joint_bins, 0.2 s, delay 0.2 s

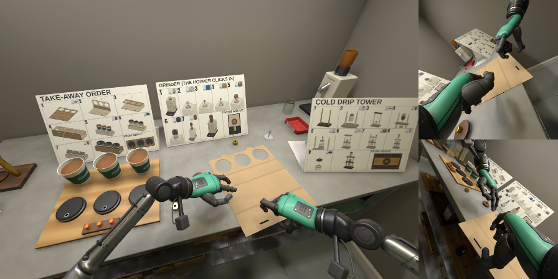R joints -27 63 -5 126 83 -24 -43, 346 -182 48, 21 26 -94, 58 74 33, 28, tips 16 17 107, 16 77 108, 6 43 75, -10 40 66, -21 39 60. L joints 8 23 -30 111 52 -53 -32, 403 -15 47, 11 -31 -94, -46 83 -32, 0, tips 50 -86 78, 22 -113 121, 5 -41 64, -13 -111 121, -13 -29 71. Torso joints 289. Base. Head 2 37. Camera 121 2 570, 74 2 -67, 3 -100 0

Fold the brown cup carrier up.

128 128 128 128 128 128 128 75 128 128 128 128 128 128 128 128 128 128 128 128 128 128 128 128 127 129 127 128 128 127 0 128 128 128 128 128 128 128 128 128 128 128 128 128 127 125 128 128 128 128 128 128
